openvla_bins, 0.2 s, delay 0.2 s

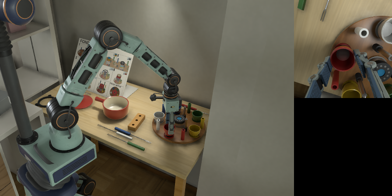R 111 139 1450, 2 83 56, -14 -56 82, 54. Base. Camera 997, 1 -83 -56

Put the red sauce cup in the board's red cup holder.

127 129 129 128 128 128 84 128 128 128
